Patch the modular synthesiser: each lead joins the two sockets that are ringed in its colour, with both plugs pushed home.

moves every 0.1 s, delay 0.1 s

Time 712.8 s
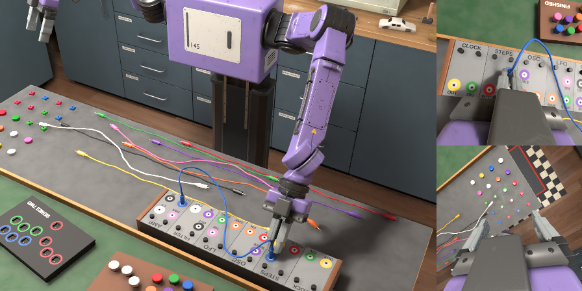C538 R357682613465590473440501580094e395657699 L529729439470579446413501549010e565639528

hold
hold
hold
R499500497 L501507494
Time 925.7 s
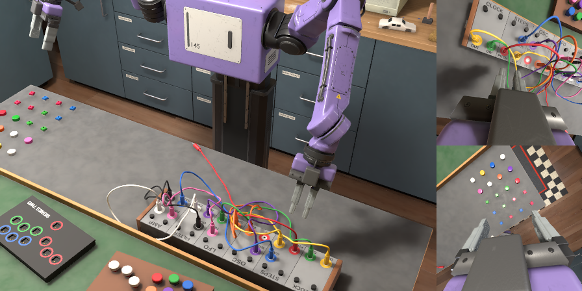C538 R359687610465590474440500580094e395657700 L544716459475592469407485532020e571624540

L478478558524488501500
L472483558524488501500
L468489558524488500500
L464493557524488501500
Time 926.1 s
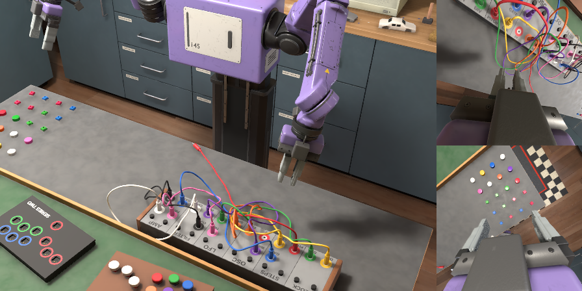C538 R359687610465590474440500580094e395657700 L537708478476597490404477515020e565614549

L462497556525488501500
L460500555525488501500
L458503554525488501500
L457505553524489501500
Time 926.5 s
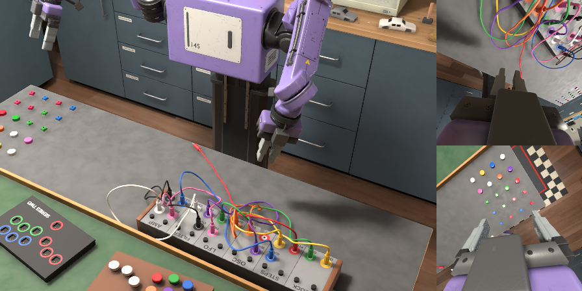C538 R359687610465590474440500580094e395657700 L525707496475596512403475495020e558611553

L456508552524489501500
L457510551524489501500
L458513550524488502500
L458516549524488502500
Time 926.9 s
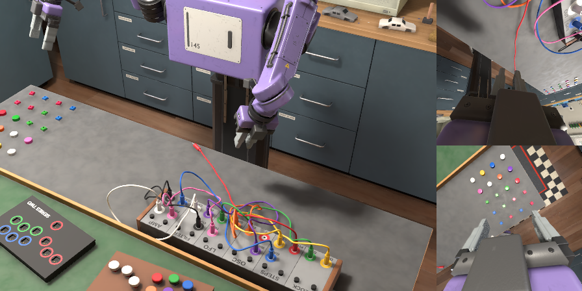C538 R359687610465590474440500580094e395657700 L512709513471590532405478477020e553611553

L459521548524488502500
L460526547524488501500
L462533544524488501500
L465539540524488502500
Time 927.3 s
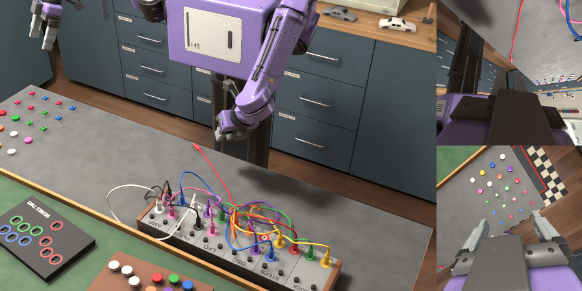C538 R359687610465590474440500580094e395657700 L499715528464579550410484460020e550614548

L471542532524488502500
L478542523523487502500
L485538514519489501500
L491532508513492501500
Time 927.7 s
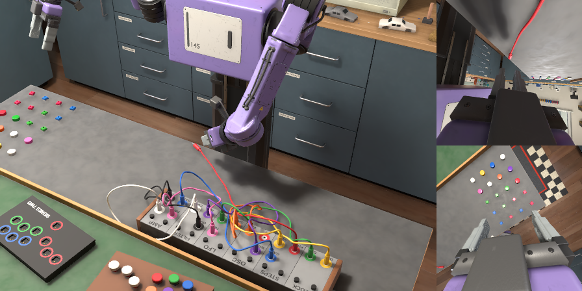C538 R359687610465590474440500580094e395657700 L490728539456563563416495446020e547624537

L495522503
L497513501503498500500
hold
hold
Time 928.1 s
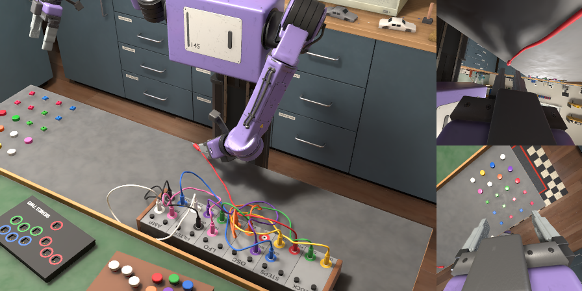C538 R359687610465590474440500580094e395657700 L488734541452558566419500441020e546633530

hold
L491505511501502500500
L483509524501505500500
L479514529e485497504
L482517525500503500500e486499503
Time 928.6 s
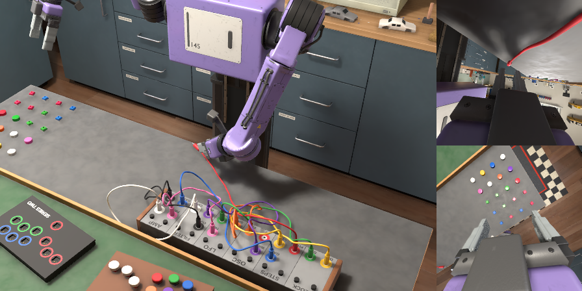C538 R359687610465590474440500580094e395657700 L487735544453557567418500443020e545634530

L488517515
L494517507
L497512501
hold
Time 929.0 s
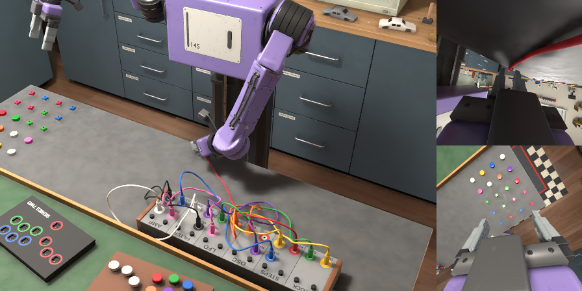C538 R359687610465590474440500580094e395657700 L482740551455557569417500445020e539637529

hold
L499502498500500500480
hold
hold
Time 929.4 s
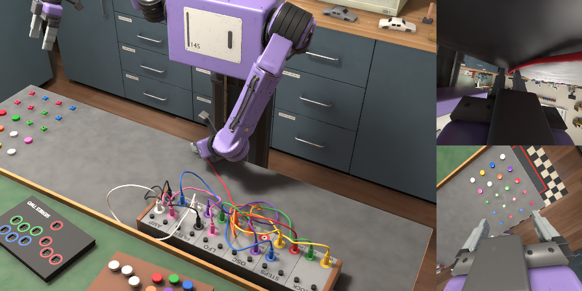C538 R359687610465590474440500580094e395657700 L482741551455557569417500445012e539638529

hold
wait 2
L500493498495504499500
L501483497490509498500
L503468494485513497500
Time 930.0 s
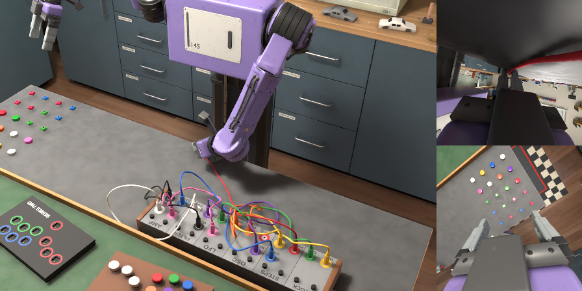C538 R359687610465590474440500580094e395657700 L482741551455557569416500445010e539637529

L507457489483514496500
L512451482483514495500
L517450474483513495500
L522453466483513495500
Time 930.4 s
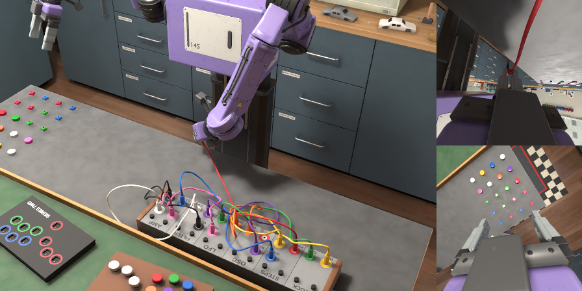C538 R359687610465590474440500580094e395657700 L484729548467571563409494458010e538623540

L526458460483513495500
L528463455483513495500e512470541
L530467452483513495500e511475537
L531472449482512496500
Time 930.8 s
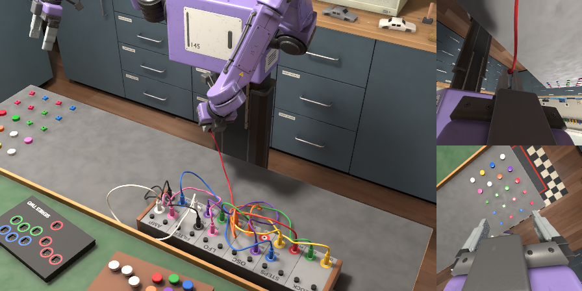C538 R359687610465590474440500580094e395657700 L492714537479583551404493473010e540613552

L533475447481512496500
L534479446481511497500
L534480445481511497500
L532482444481511498500
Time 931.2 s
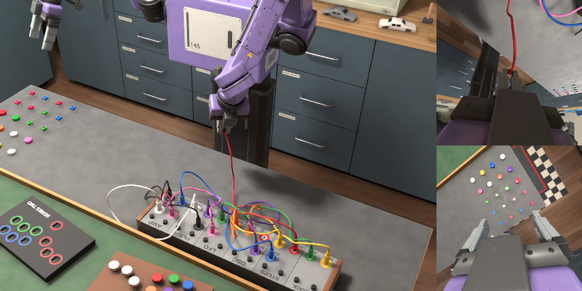C538 R359687610465590474440500580094e395657700 L502705521489593536401493487010e542609558

L531483442480511498500
L530484441480510499500
L529485440480510499500
L527487438480510500500
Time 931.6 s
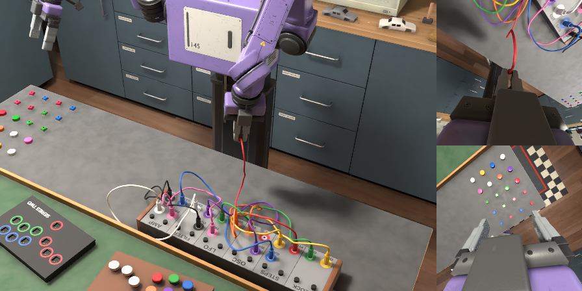C538 R359687610465590474440500580094e395657700 L513699504493598516400493500010e545608559

L524489437480511501500
L521492434480511502500
L517496433480511503500
L513505432480511503500
